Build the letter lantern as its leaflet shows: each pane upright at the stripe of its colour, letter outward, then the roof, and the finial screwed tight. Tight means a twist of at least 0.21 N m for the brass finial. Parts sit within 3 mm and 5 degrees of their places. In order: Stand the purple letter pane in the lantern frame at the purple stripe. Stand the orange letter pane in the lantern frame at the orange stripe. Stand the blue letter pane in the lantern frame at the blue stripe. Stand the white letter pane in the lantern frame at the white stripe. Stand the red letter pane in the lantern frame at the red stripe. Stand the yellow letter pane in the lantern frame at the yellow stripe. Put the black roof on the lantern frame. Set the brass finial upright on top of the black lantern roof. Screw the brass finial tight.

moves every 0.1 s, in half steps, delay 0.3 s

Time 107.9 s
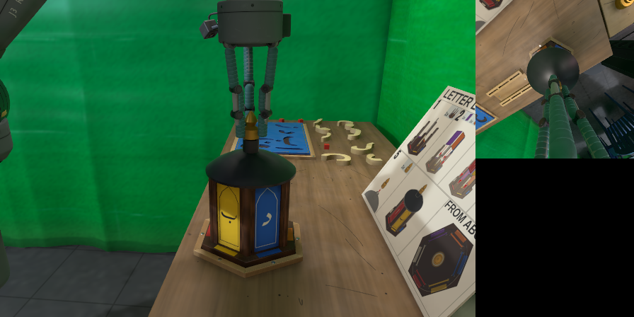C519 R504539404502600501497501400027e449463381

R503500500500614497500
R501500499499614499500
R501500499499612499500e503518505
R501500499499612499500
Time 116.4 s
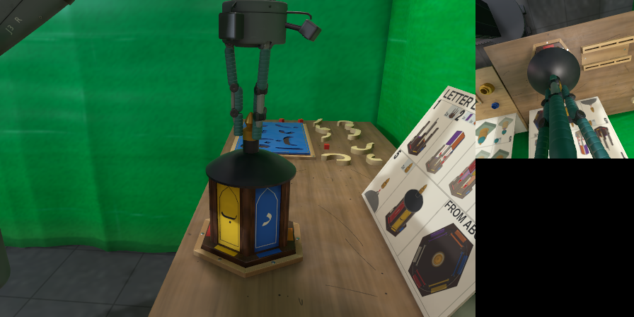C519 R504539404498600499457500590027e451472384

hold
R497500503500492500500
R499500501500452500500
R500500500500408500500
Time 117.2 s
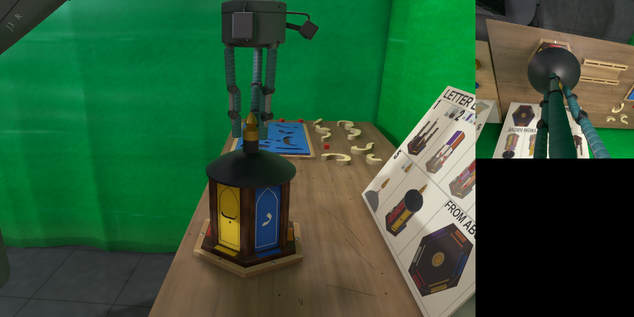C519 R504539404499600498421501561036e451471384

R500500500500388500500
R500500500500388500500
R500500500501388501500
R500500500501388501500
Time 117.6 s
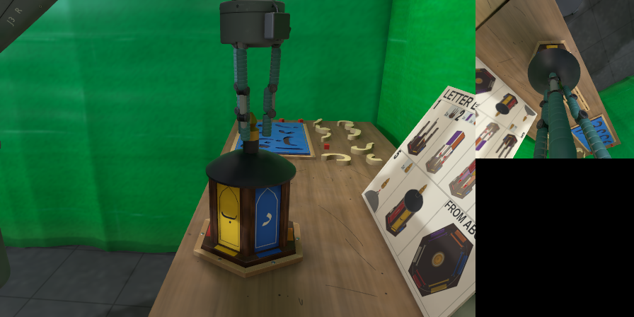C519 R505539404501600498402501479036e450468383

R501500501500386500500
R500500500500386500500
R500500500499388501500
R500500500499388501500
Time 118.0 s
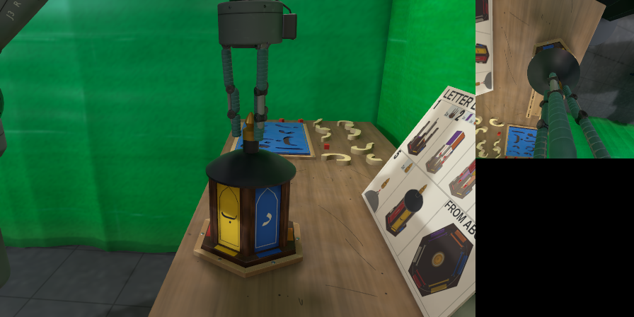C519 R505539404503600500452501412036e448465382

R501500501501388501500
R499500501501388501500e504498496
R500498500500388500500
R497500500499388501500
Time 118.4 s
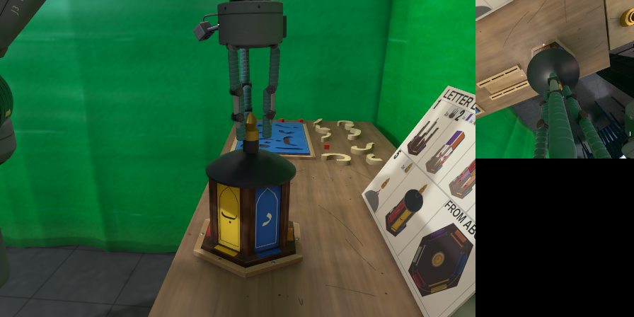C519 R505539404502600501536500407036e449462381

R500500500499388501500
R501500499500388503500
R500500500501388501500
R500500500500388500500
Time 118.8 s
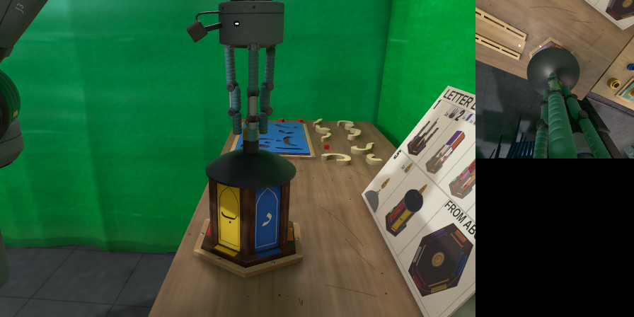C519 R504539404500600502594500467036e450461380

R500500500500388500500
R500500500500396500500
R500500500500436500500
R499500499499478501500
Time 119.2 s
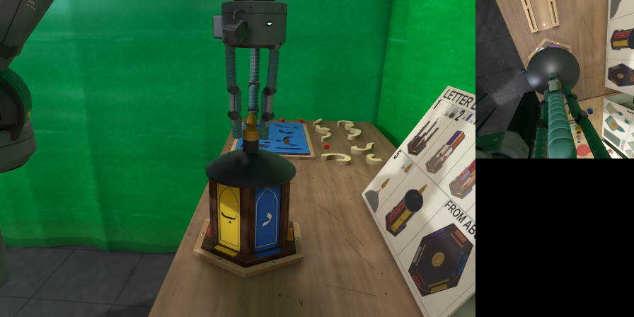C519 R504539404499600502587500550036e452460379

hold
hold
R500500500500500500485
R500500500
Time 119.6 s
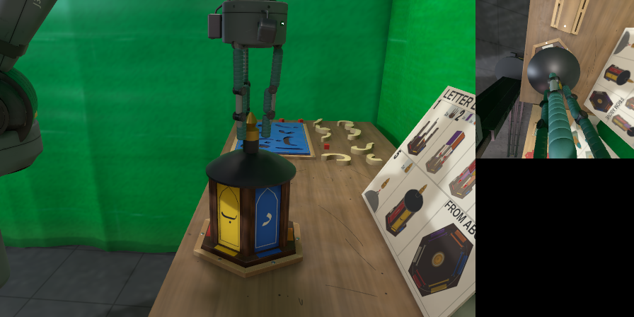C519 R504539404498600500560501580036e453459378

hold
hold
hold
R500500500501502501493
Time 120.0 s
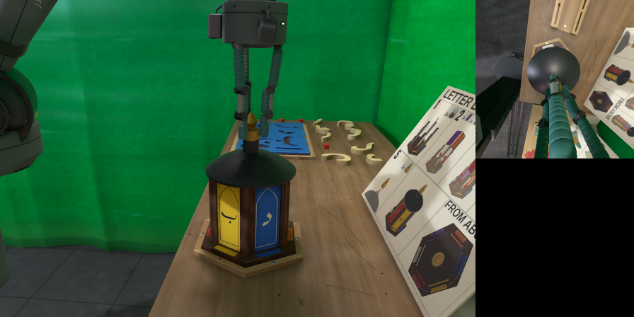C519 R504539404498600500560501580028e453459378

R500500500501508501504
R500500500500546500500
R500500500500588500500e489508506
R500500500500606500500
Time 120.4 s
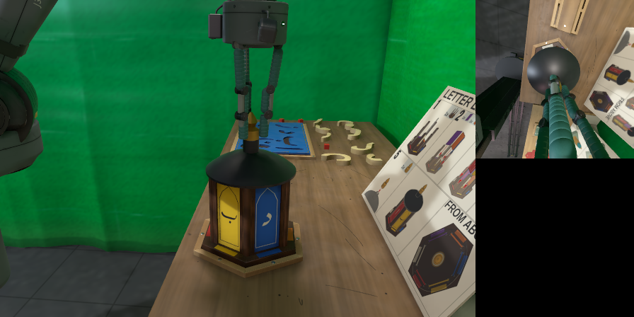C519 R504539404498600501561501579027e453459378

R501500501499608499500
R501500501499608499500
R501500501500608497500
R501500501500608497500
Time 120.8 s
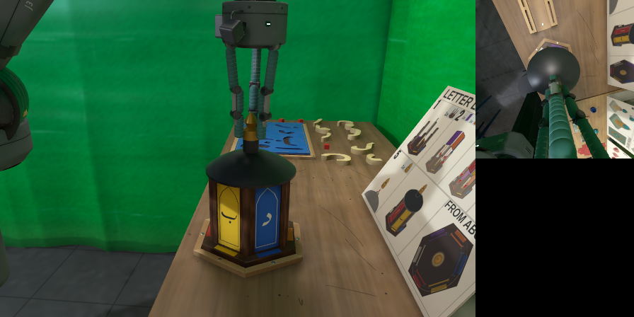C519 R504539404498600502597501526027e452460379

R501500501501608499500
R501500501501608499500
R501500501501608499500
R501500501501610499500
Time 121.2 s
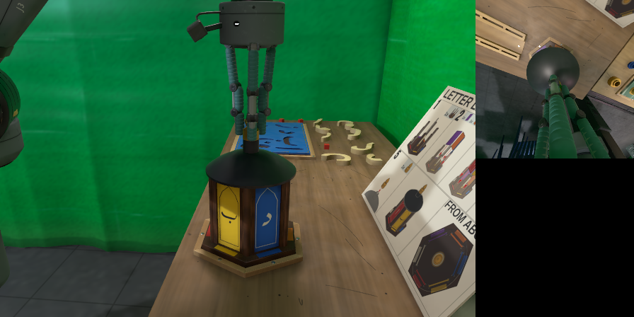C519 R504539404501600502584500446027e450461380

R503500500500610500500
R503500500499608499500e496516507
R503500500500608497500
R503500500500608497500
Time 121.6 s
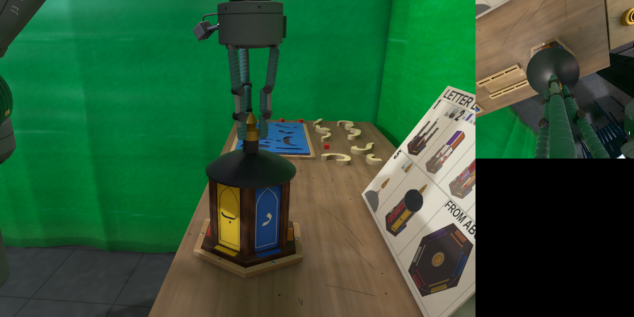C519 R504539404502600501516501401027e449462381

R503500500500608497500
R503500500499608499500
R501500499499610499500
R501502499500610497500
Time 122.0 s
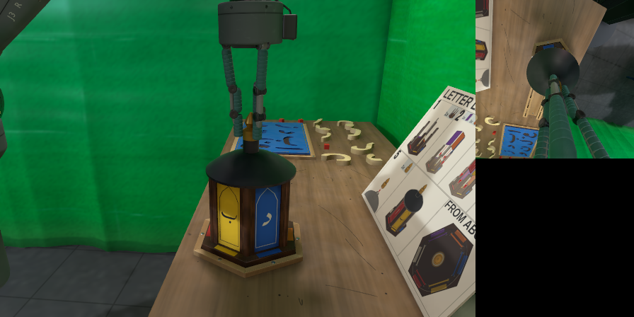C519 R504539404501600499438500421027e449465382

R501502499499608499500
R501502499499608499500
R501502499499606499500e506522505
R501502499499590499500
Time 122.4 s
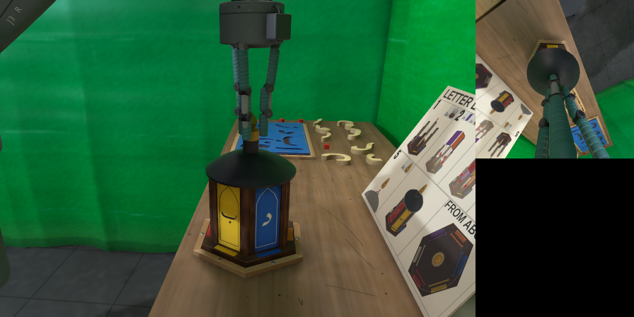C519 R504539404500600498400500493027e450467383

R501502499499574499500
R501502499497562500500
R501502499497556500500
R501502499499550499500
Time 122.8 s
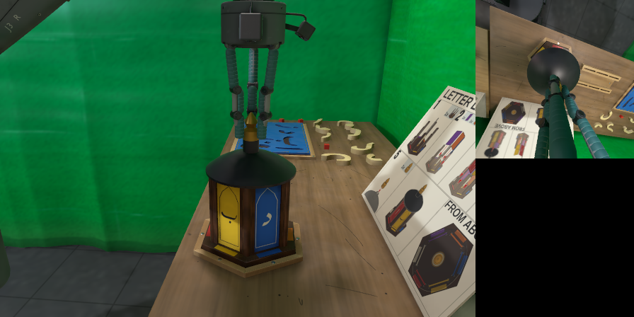C519 R504539404499600499421500561027e451471384

R501502499500542500500
R503502500500526500500
R501502501
R501500501499502499500
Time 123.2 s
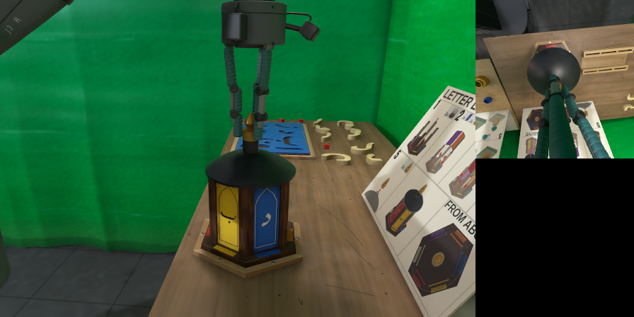C519 R504539404498600498449501586028e451472384

hold
hold
R501500501500524500500
R501500501500546500500
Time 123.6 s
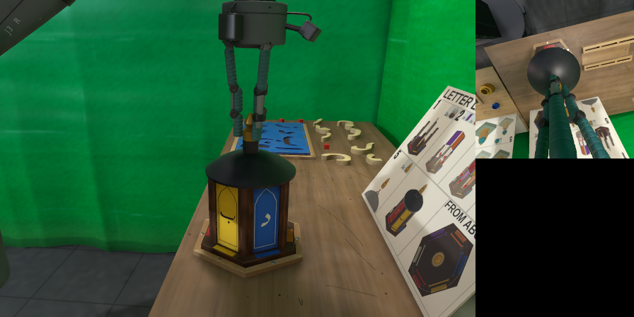C519 R504540404498600498457501591027e452473384

R501500501500536500500
hold
hold
R501500501500528500500
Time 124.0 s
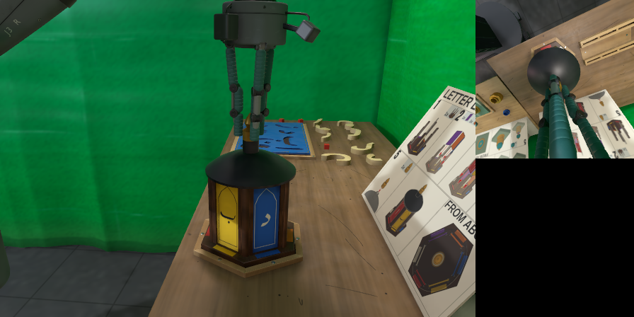C519 R504540404498600499477500597027e452473384

R501500501500550500500
R501500501500536500500
R500500503500514500490
hold
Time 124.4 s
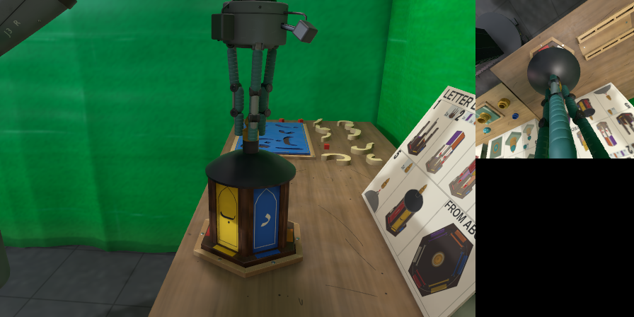C519 R504540404497600499493501600028e452474384

hold
R501500501500502500500
R501500501500502500504
hold
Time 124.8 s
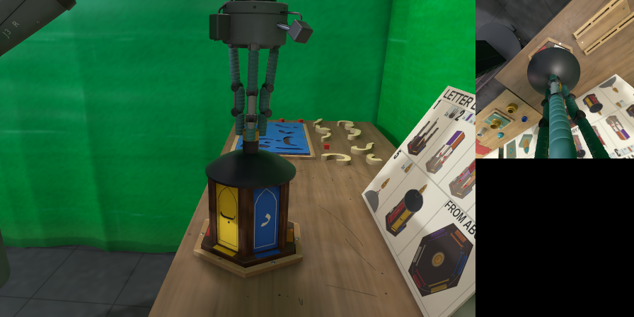C519 R504540404498600500502500600027e452474384

hold
R500500503500500500510
R500500503500500500508
hold
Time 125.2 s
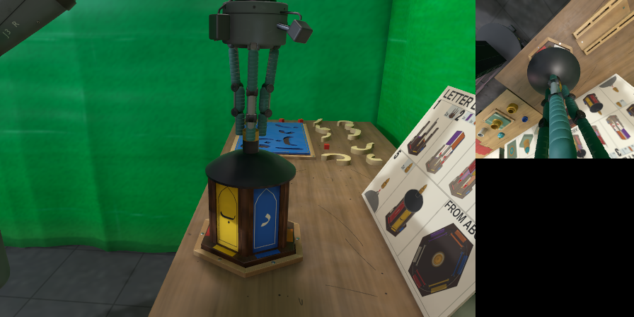C519 R504540404498600500503500600027e452474384

R500500500
R500500500500474500500
R500500500500428500500
R500500500500398500500
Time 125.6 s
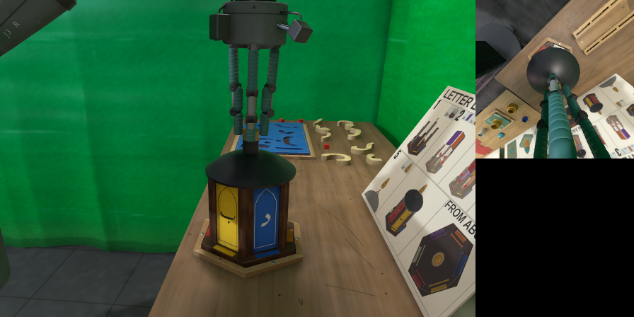C519 R504540404498600500503501600035e452474384

R500500500499388501500
R501500499500386500500
R500500500501386501500
R500500500501414501500
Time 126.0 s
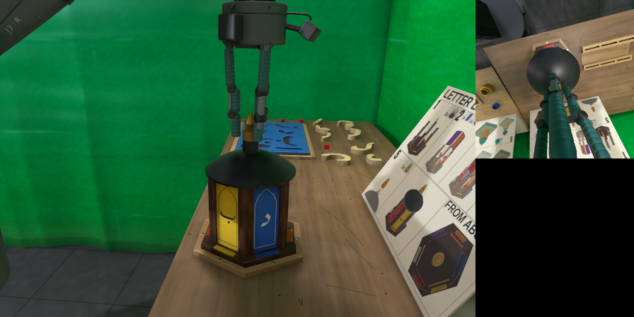C519 R504540404498600498449501586035e451472384

R500500500500460500500
hold
hold
hold
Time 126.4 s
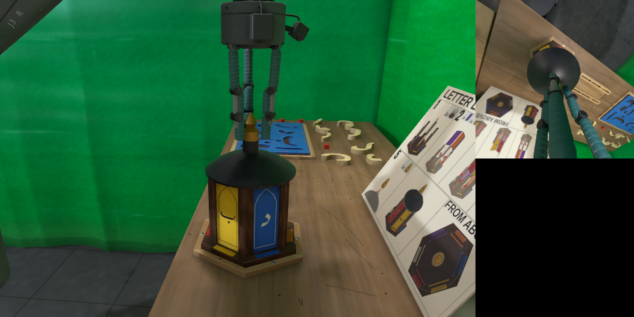C519 R504540404500600498405500531035e451469384

R500500500500500500486
hold
hold
hold
hold
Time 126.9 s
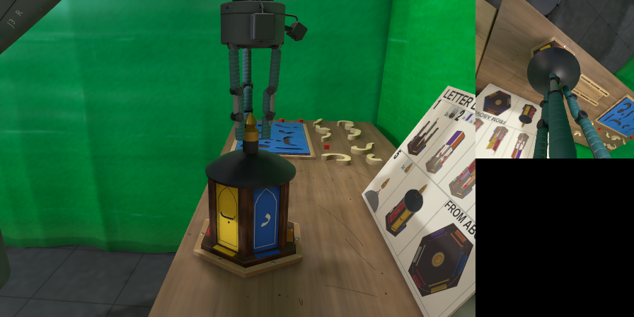C519 R504540404500600498405501530035e450469384

hold
R501500501500510500494
R501500501500526500500
R501500501500536500500
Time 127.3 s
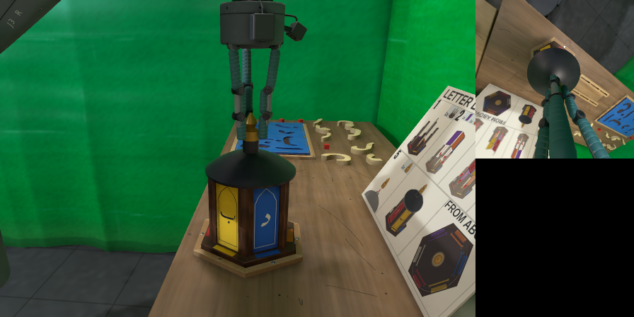C519 R504540404500600498404501530027e450469383

R501500501499536499500e502514504
R501500501499534499500
R501500501499534499500
R501500501500532500500
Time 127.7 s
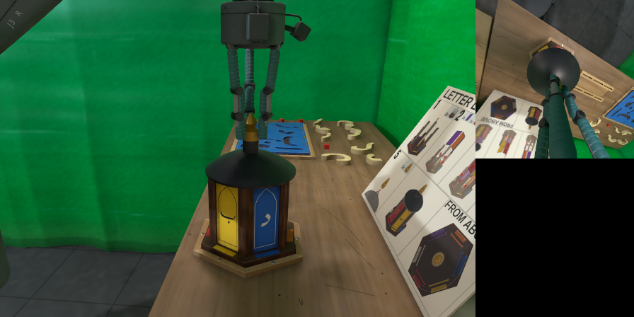C519 R504540404499600498410500543027e451469383

R501500501500526500500
R501500501500516500500
R501500501500508500500
hold
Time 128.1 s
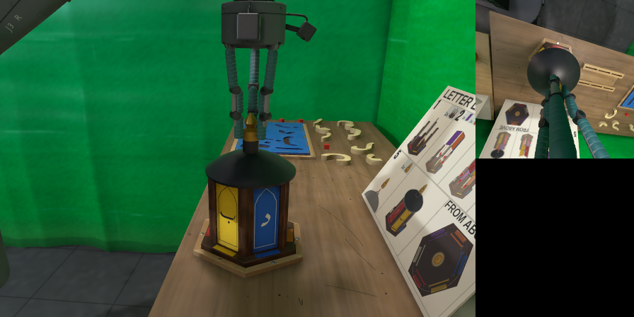C519 R504540404499600498422500563027e451471384

hold
R501500501501536496500
R501500501502568494500
R501500501503562497500
